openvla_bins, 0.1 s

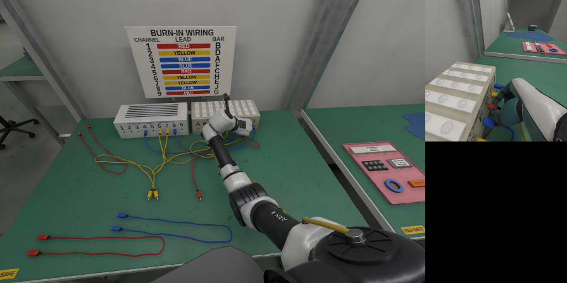R 134 -68 844, -3 13 99, 100 -1 3, 0, tips 15 37 123, 16 58 124, 7 45 63, -10 43 56, -22 42 51. Base. Head -25 44. Camera 1435, 2 -69 -72

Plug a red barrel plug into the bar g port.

128 129 128 128 126 126 0 128 128 128 128 128 128 128 128 128 128 128 128 128 128 128 128 128 128 128 128
